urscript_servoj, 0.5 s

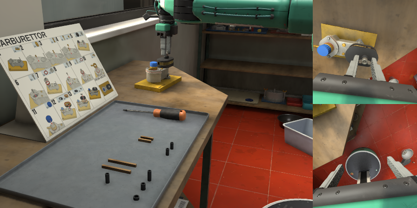R joints 103 37 -85 115 -75 97 -101, 488 -119 259, 0 0 -100, 0 -100 0, 110. L joints 90 8 -91 55 90 -89 56, 743 30 130, 1 0 -100, 15 -99 0, 30. Torso joints 562. Base. Camera -62 1171 404, 56 -75 -34, -80 -60 1
servoj([1.7968, 0.6417, -1.4809, 1.9987, -1.3144, 1.6976, -1.7595]) # right
rq_move(0) # right
servoj([1.5766, 0.1445, -1.5817, 0.9648, 1.5716, -1.5564, 0.9700]) # left
rq_move(184) # left
set_torso([0.562])
set_base([0.000, 0.000, 0.0000])

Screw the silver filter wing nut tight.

servoj([1.8072, 0.6406, -1.4849, 1.9973, -1.3059, 1.6969, -1.7593]) # right
servoj([1.5848, 0.1525, -1.5886, 0.9782, 1.5858, -1.5587, -0.0503]) # left
rq_move(255) # left
set_torso([0.559])
set_base([0.000, 0.000, 0.0002])
